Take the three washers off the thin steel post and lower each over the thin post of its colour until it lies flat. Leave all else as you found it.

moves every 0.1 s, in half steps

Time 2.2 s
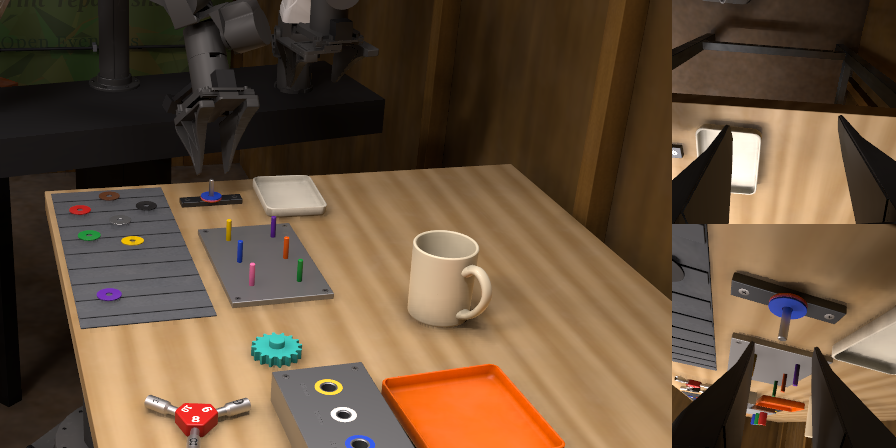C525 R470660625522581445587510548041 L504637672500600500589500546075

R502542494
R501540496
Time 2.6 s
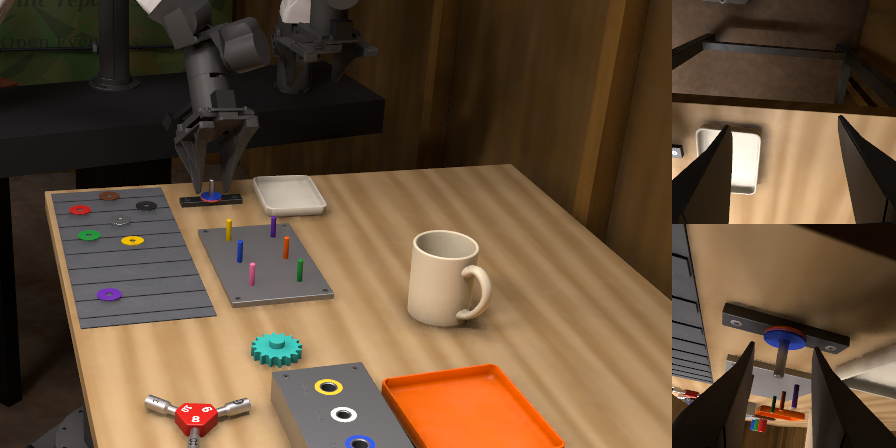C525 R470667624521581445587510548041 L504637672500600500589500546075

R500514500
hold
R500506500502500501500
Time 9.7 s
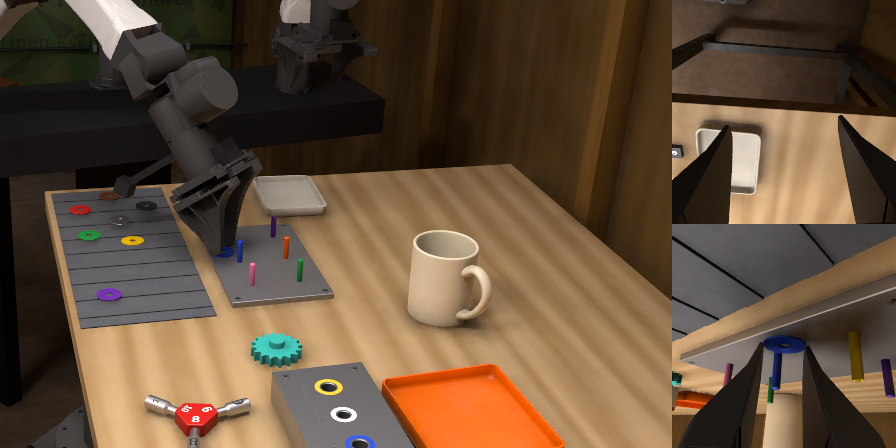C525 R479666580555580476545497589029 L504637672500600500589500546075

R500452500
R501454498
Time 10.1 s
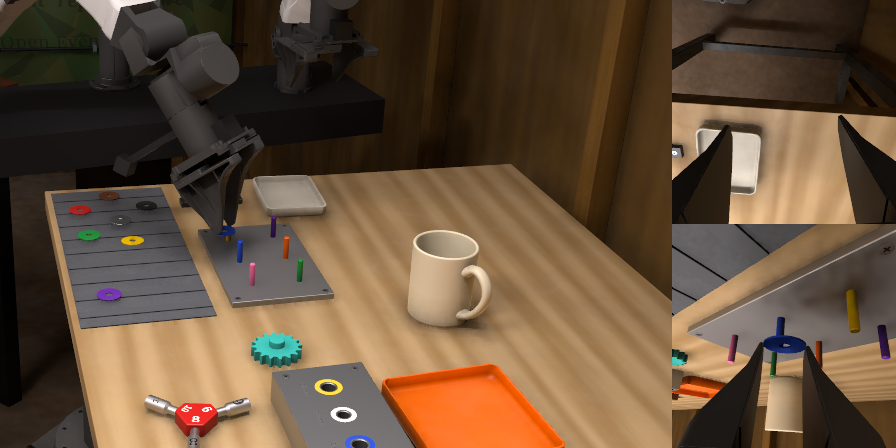C525 R479658579554580475545497589029 L504637672500600500589500546075

R515476479500522500500
R517490472500528500500
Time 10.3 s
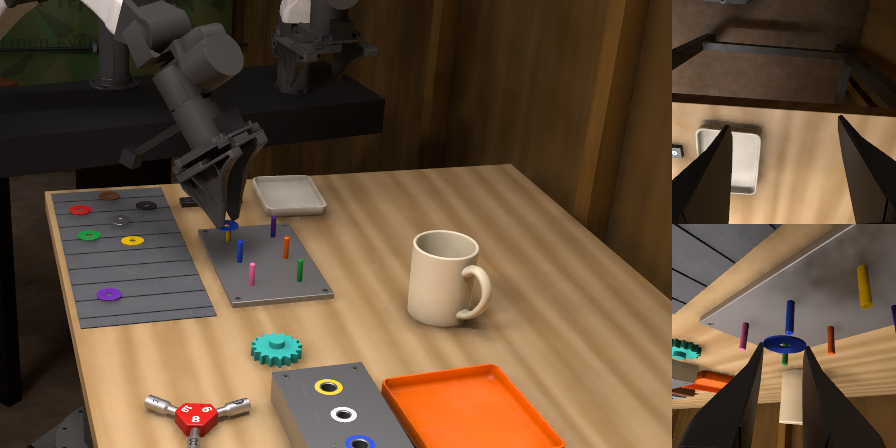C525 R481656577552580471553497585029 L504637672500600500589500546075

R516504474500526500500
R514514488500516500500
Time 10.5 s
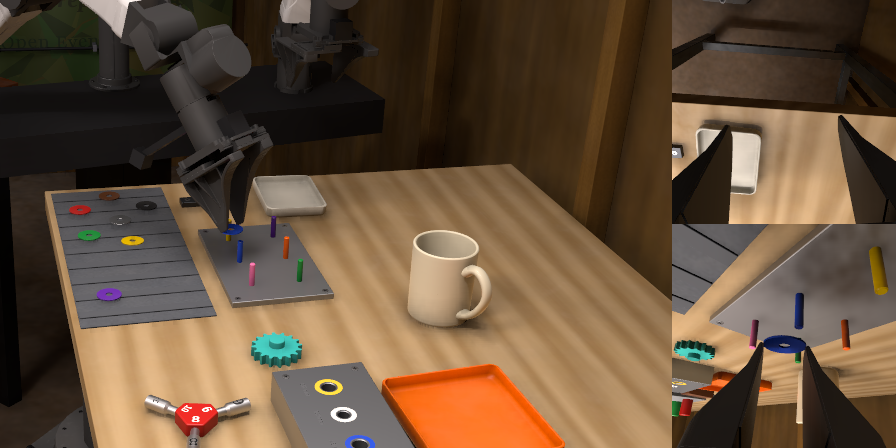C525 R482656575550580467559497581029 L504637672500600500589500546075

R511516499500508500500
R507512504
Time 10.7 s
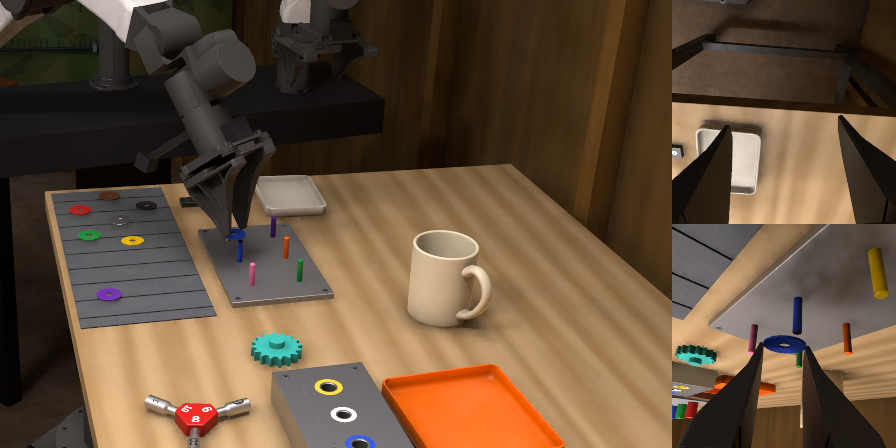C525 R483658575549580466561497580029 L504637672500600500589500546075

hold
hold
hold
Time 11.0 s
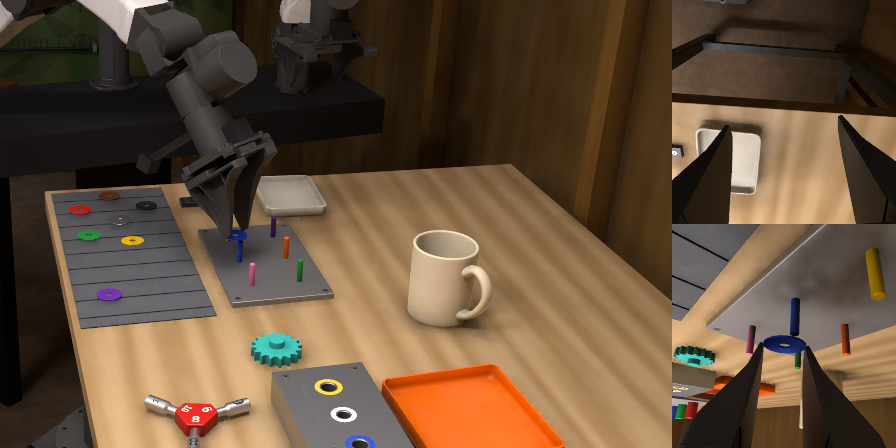C525 R483658575549580466561497580029 L504637672500600500589500546075

R504504501
R509506505
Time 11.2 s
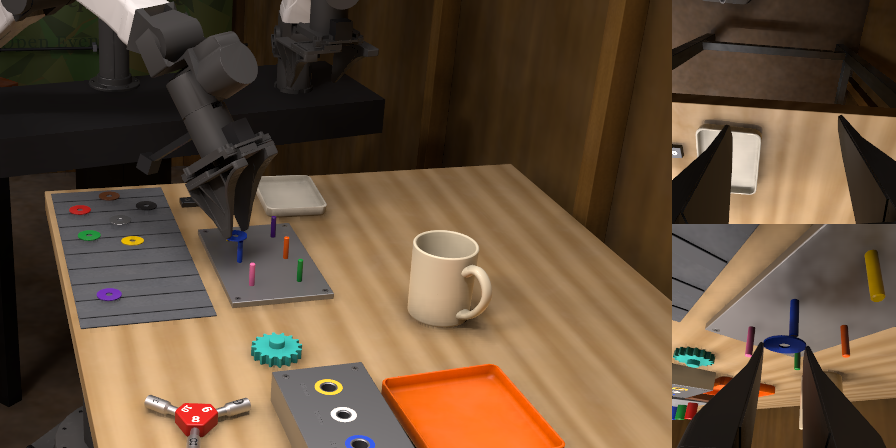C525 R483659575549580466561497579029 L504637672500600500589500546075

R509506505
R508508502
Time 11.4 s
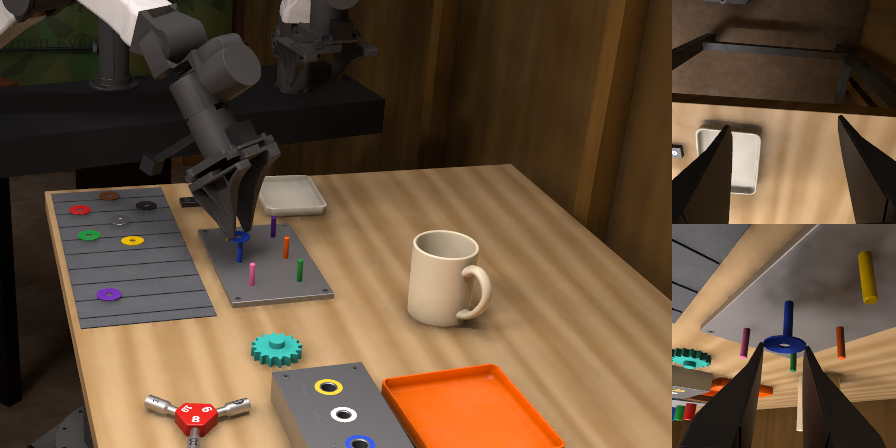C525 R484659576549580466561497580029 L504637672500600500589500546075

R504512501
R502514501
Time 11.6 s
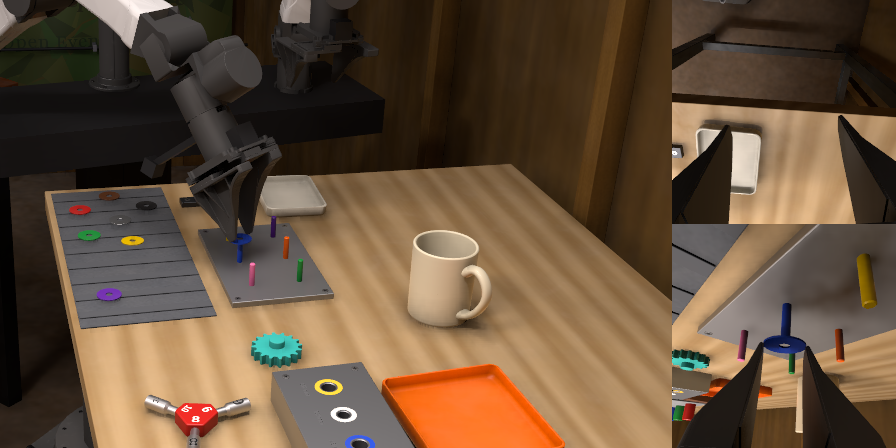C525 R484660576549580466560497580029 L504637672500600500589500546075

R500512500
hold
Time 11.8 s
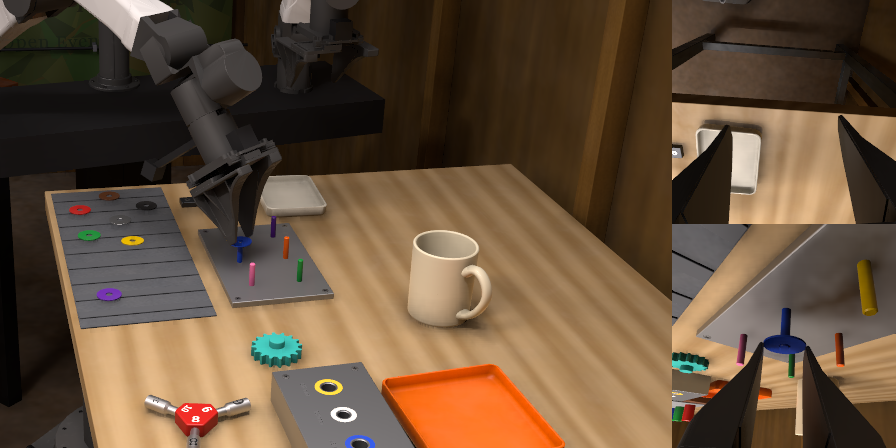C525 R485661576549580466560497580029 L504637672500600500589500546075

hold
hold
R500510500
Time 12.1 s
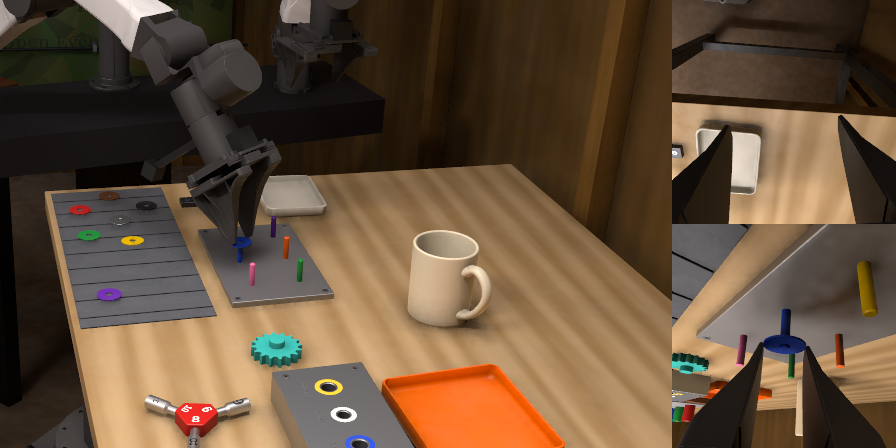C525 R485661576549580466560497580029 L504637672500600500589500546075

R500520500
R501528498
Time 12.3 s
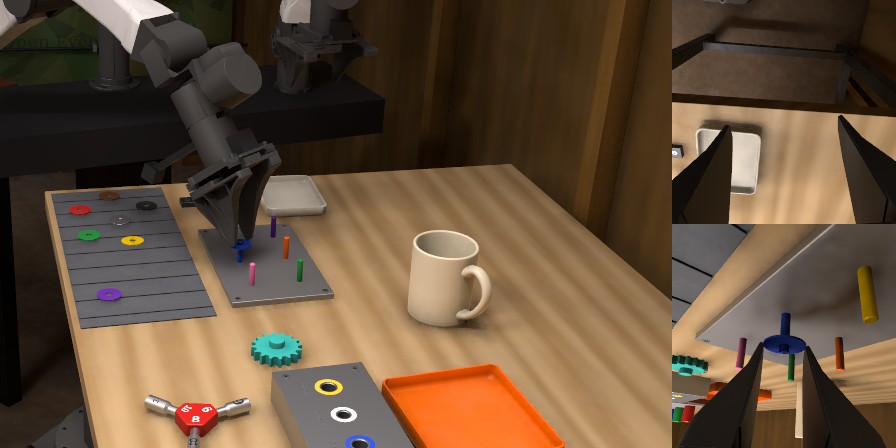C525 R485662576549580466560497580029 L504637672500600500589500546075

R501532498498500501500
R500528500
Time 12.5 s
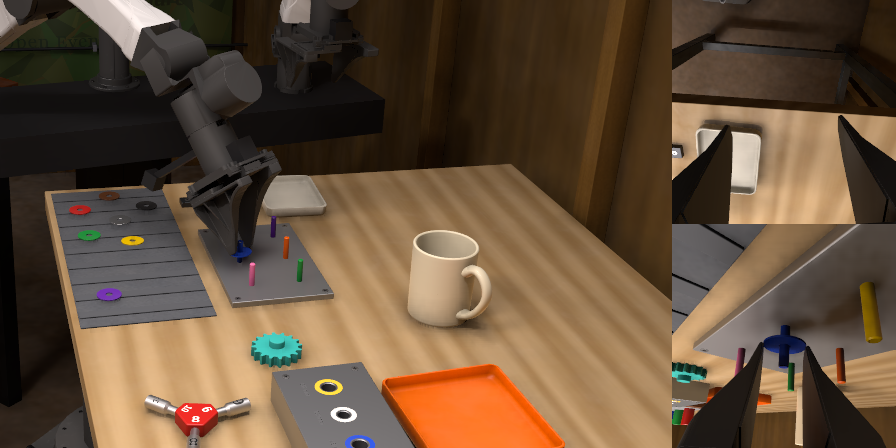C525 R485665576549580466560497580029 L504637672500600500589500546075

R500520500
hold
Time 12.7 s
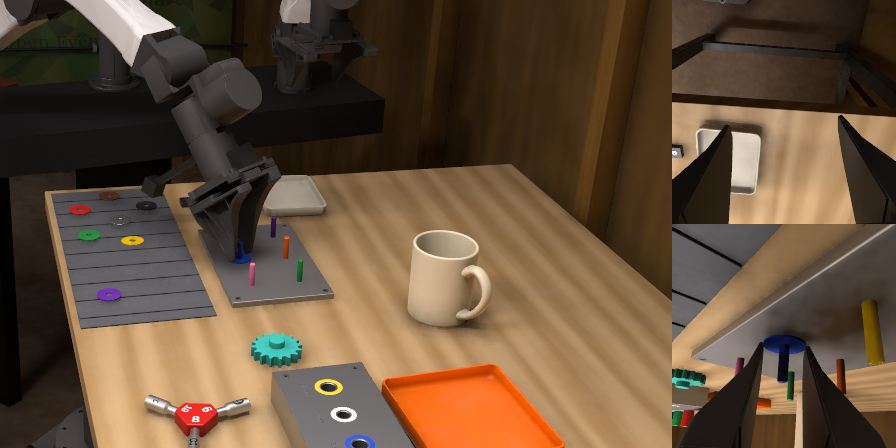C525 R485667576549580465560498580029 L504637672500600500589500546075

R501506498
hold
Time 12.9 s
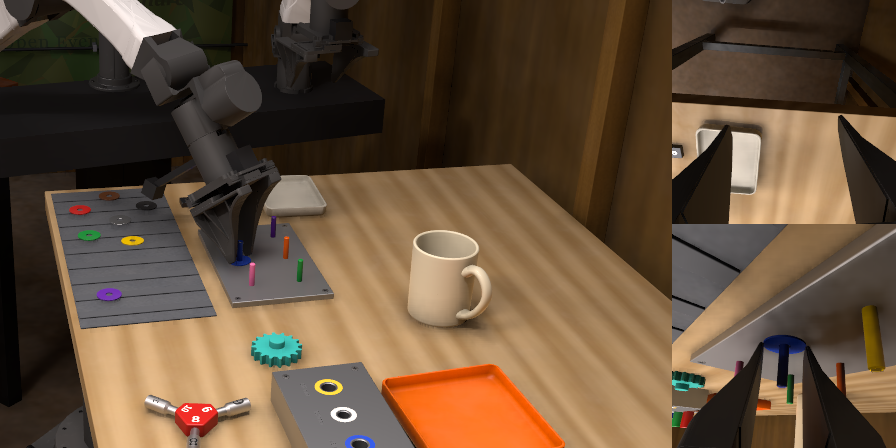C525 R485668576549580465560498580029 L504637672500600500589500546075

hold
R500500500
hold
hold
hold
R500500500
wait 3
